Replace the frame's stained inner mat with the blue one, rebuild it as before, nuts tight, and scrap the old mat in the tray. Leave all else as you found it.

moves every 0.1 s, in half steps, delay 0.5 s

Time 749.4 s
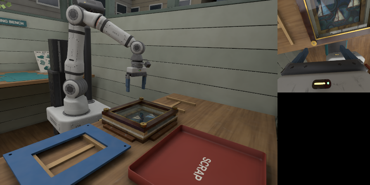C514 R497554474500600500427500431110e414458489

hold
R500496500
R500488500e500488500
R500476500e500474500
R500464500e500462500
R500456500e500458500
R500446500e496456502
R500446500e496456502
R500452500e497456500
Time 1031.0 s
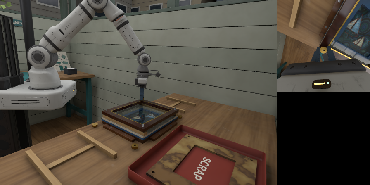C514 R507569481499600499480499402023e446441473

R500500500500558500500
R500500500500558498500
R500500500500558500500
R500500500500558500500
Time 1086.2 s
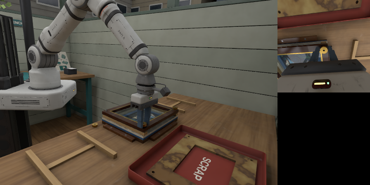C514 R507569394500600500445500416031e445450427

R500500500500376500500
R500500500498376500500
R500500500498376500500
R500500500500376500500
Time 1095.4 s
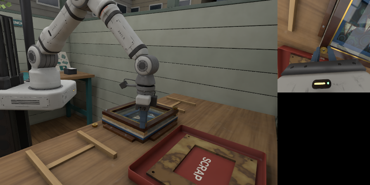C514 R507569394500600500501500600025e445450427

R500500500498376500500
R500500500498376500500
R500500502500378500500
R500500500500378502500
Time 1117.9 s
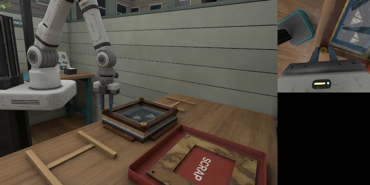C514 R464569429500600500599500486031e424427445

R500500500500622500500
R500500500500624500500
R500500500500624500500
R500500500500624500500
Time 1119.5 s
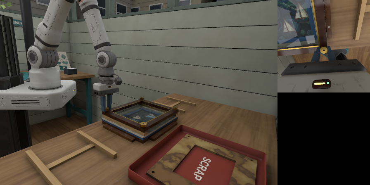C514 R464569429500600500419500441024e425427445

R500500500500624500500
R500500500500624500500
R500500500500624498500
R500500500500624498500
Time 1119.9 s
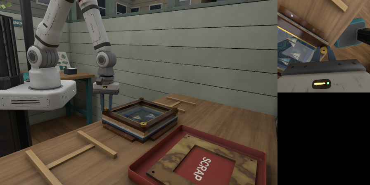C514 R464569429500600500403500525024e425427445

R500500500500616500500
R500500500500574500500
hold
R500500500500504500500
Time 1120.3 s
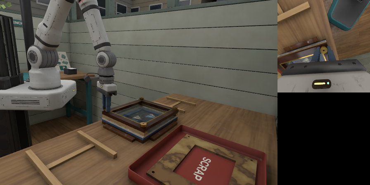C514 R464569429500600500450500586024e425427445

hold
R500500500500492500510
R500500500500450500508
R500500500500406500500
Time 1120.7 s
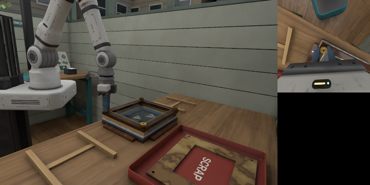C514 R464569429500600500513500599024e425427445

R500500500500382500500
R500500500500378500500
R500500500500376500500
R500498500500376500500
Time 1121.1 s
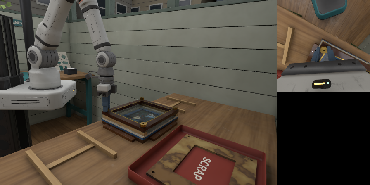C514 R464569429500600500499500600032e425427445

R500498500500376500500
R500500500500376500500
R498500500500376500500
R498500500500378500500
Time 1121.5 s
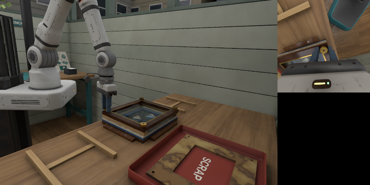C514 R464569429500600500423500564032e425427445

R500500500498378500500
R500500500498376500500
R500500500500376502500
R500498500500376502500
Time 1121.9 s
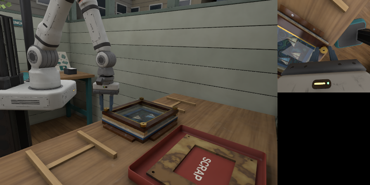C514 R464569429500600500400500491032e425427445

R500500500500376500500
R500500500500376500500
R500500500500376500500
R500500500500376500500
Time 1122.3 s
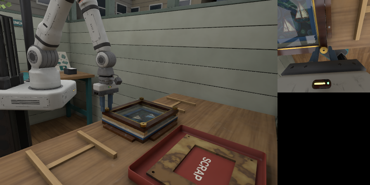C514 R464569429500600500445500417032e425427445

R500500500498376500500
R500500500498378500500
R500498500500378500500
R500498500500376500500
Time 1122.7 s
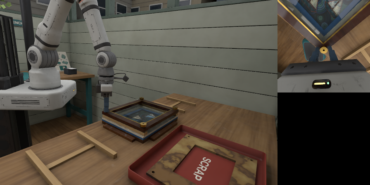C514 R464569429499600500531500405032e425428445

R500500500500376500500
R500500500500392500489
R500500500500476500500
R498500500500566500500
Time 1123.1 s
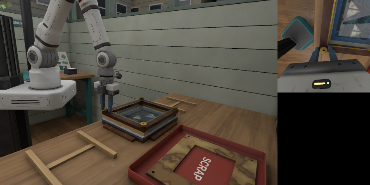C514 R464569429500600500593500464032e425428445

R498500500500614500500
R500500500500624500500
R500500500500624500500
R500500500500624500494
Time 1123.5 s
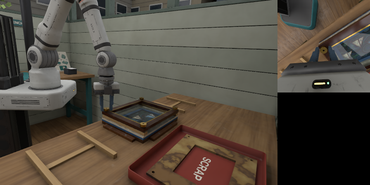C514 R464569429500600500593500536031e425427445

R500500500500624500500
R500500500500624498500
R500500500500624498500
R500500500500622500500
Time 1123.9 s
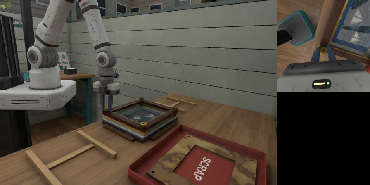C514 R464569429500600500593500463025e425427445

R500500500500622500500
R500500500502624500500
R500500500502624498500
R500500500500624498500
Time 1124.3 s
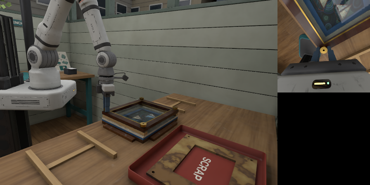C514 R464569429500600500518500402025e425427445

R500500500500624500500
R500500500502624500500
R500500500500624500500
R500500500500624500500
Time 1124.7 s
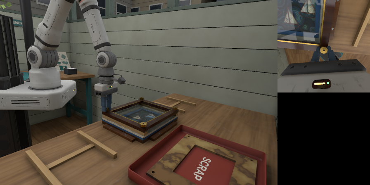C514 R464569429500600500435500424025e425428445

R500500500500624500500
R500500500500624498500
R500500500500624498500
R500500500500624498500
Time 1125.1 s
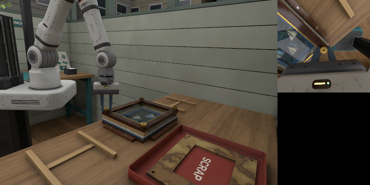C514 R464569429500600500400500492025e425428445

R500500500500624500500
R500500500500614500500
R500500500500574500500
hold
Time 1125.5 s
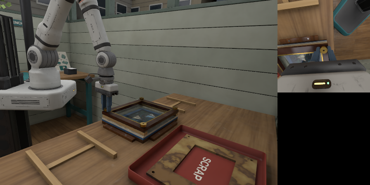C514 R464569429500600500432500573025e425428445

hold
hold
R500500500500450500510
R500500500500400500506
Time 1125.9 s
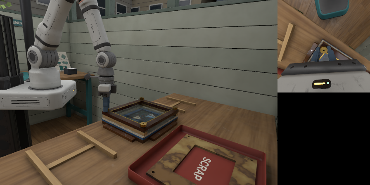C514 R464569429500600500508500600025e425428445

R500500500500378500500
R500500500500378500500
R500500500500378500500
R500500500500376500500
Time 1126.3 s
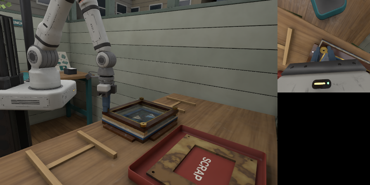C514 R464569429500600500511500599025e425428445

R500498500500376500500
R500498500500376500500
R500500500500376500500
R498500500500376500500
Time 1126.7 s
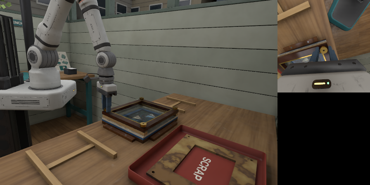C514 R464569429500600500431500572031e425428445

R498500500498376500500
R500500500498376500500
R500500500500376500500
R500500500500378502500
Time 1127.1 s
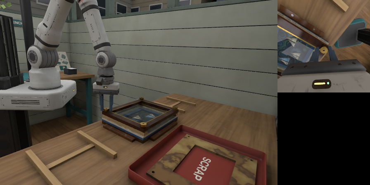C514 R464569429500600500400500491031e425427445

R500500500500378500500
R500500500500376500500
R500500500498376500500
R500498500498376500500
